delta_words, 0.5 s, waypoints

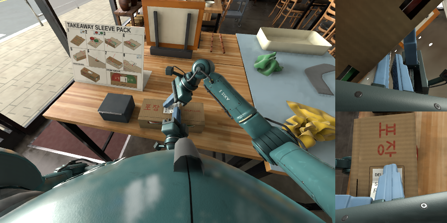R -5 424 369, -59 81 -5, -8 0 100, 0. L 39 418 328, 11 2 99, -50 -86 7, 8. Base. Head 7 52. Camera 507, 0 79 62, 100 0 0

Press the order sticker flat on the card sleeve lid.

R down 7 tipaway 0 open 1 L left 17 up 13 near 30 tipaway 0 open 1 B500500500
